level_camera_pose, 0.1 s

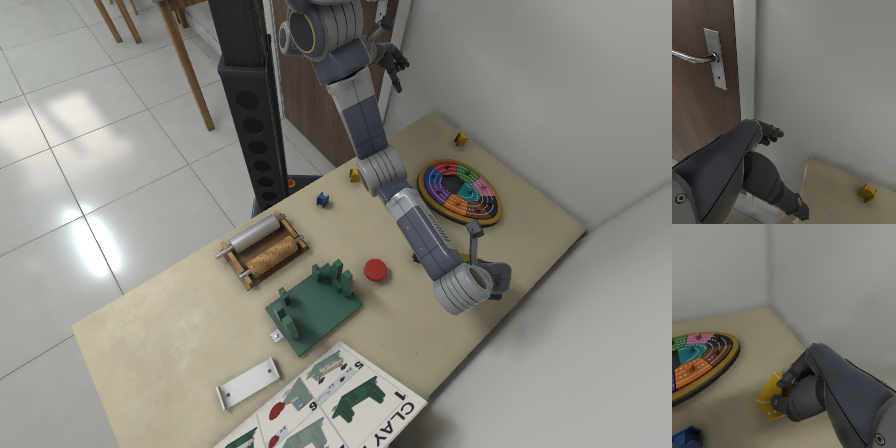R 357 659 281, 5 84 54, 100 0 -9, 5, tips 15 28 125, 16 53 126, 6 43 71, -10 41 63, -22 39 57. L 224 574 839, 70 69 -19, -26 0 -97, 96, tips 15 12 123, 21 -106 124, 4 -106 125, -13 -107 122, -28 -104 102. Base. Camera 1522, 5 87 50, 100 -5 0
R589665320505584554600500491005t500500500i500500500m500500500r500500500l500500500 L556644460570569481474500403096t500500500i500500500m500500500r500500500l500500500 B500500500

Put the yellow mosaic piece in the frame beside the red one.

R595661325513584553597500476000t500506500i501499499
